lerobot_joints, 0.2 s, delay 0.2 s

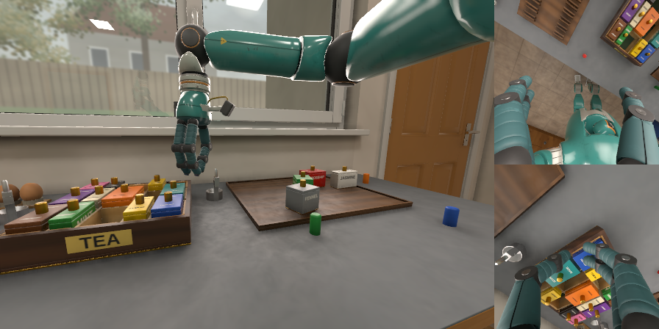R joints 96 76 -61 101 -82 93 108, 507 -266 138, -1 4 -100, -50 87 4, 18, tips 0 -18 145, 12 17 147, -12 17 147. L joints 142 58 -76 75 -61 115 -34, 486 145 416, 0 0 -100, 0 -100 0, 126, tips 0 75 145, 12 -74 147, -12 -74 147. Torso joints 416. Base. Head -46 9. Camera 165 -67 204, 69 -71 -16, -72 -70 0
{"right_j1.pos": 95.6, "right_j2.pos": 75.7, "right_j3.pos": -61.3, "right_j4.pos": 101.2, "right_j5.pos": -82.5, "right_j6.pos": 93.4, "right_j7.pos": 108.4, "right_grip.pos": 15, "right_thumb_x.pos": 0.0, "right_thumb_y.pos": -18.0, "right_thumb_z.pos": 145.0, "right_index_x.pos": 11.5, "right_index_y.pos": 17.5, "right_index_z.pos": 146.9, "right_middle_x.pos": -11.5, "right_middle_y.pos": 17.3, "right_middle_z.pos": 146.6, "left_j1.pos": 141.7, "left_j2.pos": 57.6, "left_j3.pos": -75.5, "left_j4.pos": 74.9, "left_j5.pos": -61.5, "left_j6.pos": 115.2, "left_j7.pos": -34.0, "left_grip.pos": 100, "left_thumb_x.pos": 0.0, "left_thumb_y.pos": 75.1, "left_thumb_z.pos": 145.4, "left_index_x.pos": 11.5, "left_index_y.pos": -74.1, "left_index_z.pos": 146.5, "left_middle_x.pos": -11.5, "left_middle_y.pos": -74.1, "left_middle_z.pos": 146.5, "t1.pos": 415.7, "forward.pos": 0.0, "left.pos": 0.0, "turn_left.pos": 0.0, "pan.pos": -45.9, "tilt.pos": 9.2}

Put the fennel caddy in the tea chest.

{"right_j1.pos": 88.6, "right_j2.pos": 91.7, "right_j3.pos": -59.2, "right_j4.pos": 107.8, "right_j5.pos": -78.5, "right_j6.pos": 89.2, "right_j7.pos": 115.8, "right_grip.pos": 15, "right_thumb_x.pos": 0.0, "right_thumb_y.pos": -18.2, "right_thumb_z.pos": 145.2, "right_index_x.pos": 11.5, "right_index_y.pos": 17.1, "right_index_z.pos": 146.7, "right_middle_x.pos": -11.5, "right_middle_y.pos": 18.1, "right_middle_z.pos": 147.1, "left_j1.pos": 141.7, "left_j2.pos": 57.6, "left_j3.pos": -75.5, "left_j4.pos": 74.9, "left_j5.pos": -61.5, "left_j6.pos": 115.2, "left_j7.pos": -34.1, "left_grip.pos": 100, "left_thumb_x.pos": 0.0, "left_thumb_y.pos": 75.1, "left_thumb_z.pos": 145.4, "left_index_x.pos": 11.5, "left_index_y.pos": -74.1, "left_index_z.pos": 146.5, "left_middle_x.pos": -11.5, "left_middle_y.pos": -74.1, "left_middle_z.pos": 146.5, "t1.pos": 415.7, "forward.pos": -0.1, "left.pos": 0.0, "turn_left.pos": 0.0, "pan.pos": -45.9, "tilt.pos": 9.2}
